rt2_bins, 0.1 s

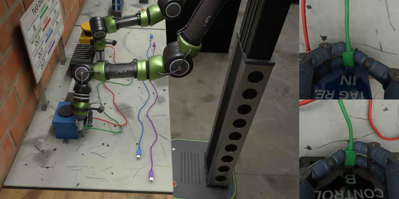R 590 -113 48, -2 10 -100, -23 97 10, 9, tips 0 -12 143, 12 14 145, -12 14 146. L 559 340 48, 1 -7 -100, 7 99 -7, 9, tips 0 13 143, 12 -13 145, -12 -13 145. Base. Camera 266 1129 925, 4 -75 -66, -100 -8 4

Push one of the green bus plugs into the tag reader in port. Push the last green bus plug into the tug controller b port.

0 130 128 129 128 127 127 255 128 128 128 128 128 128 128 128 128 130 128 128 128 127 128 255 128 128 128 128 128 128 128 128 128 128 128 128
